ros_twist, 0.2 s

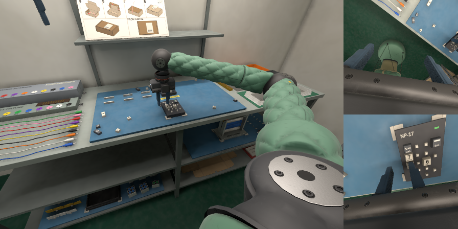R 634 -423 72, 0 0 -100, -35 -94 0, 34. L 641 -28 436, 0 0 -100, 0 -100 0, 110. Base. Camera 128 -61 462, 62 -51 -60, -64 -77 0

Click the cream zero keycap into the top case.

right_twist: {linear: {x: 0.123, y: 0.199, z: 0.022}, angular: {x: 0.00, y: 0.00, z: 0.13}}
right_gripper: {position: 0.034}
left_twist: {linear: {x: -0.003, y: 0.007, z: 0.002}, angular: {x: 0.00, y: 0.00, z: 0.00}}
left_gripper: {position: 0.110}
cmd_vel: {linear: {x: 0.000, y: 0.000}, angular: {z: 0.00}}
